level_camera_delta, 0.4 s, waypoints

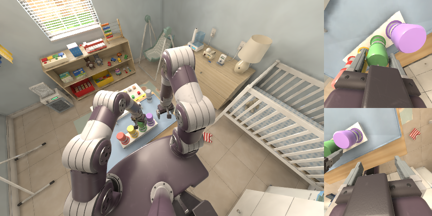R 22 698 375, 0 100 -1, 92 0 40, 94. L -167 784 347, 0 100 1, 98 1 -19, 68. Base. Camera 940, 0 85 53, 100 0 0

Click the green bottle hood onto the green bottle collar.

R500500500 L500460500 B500500500
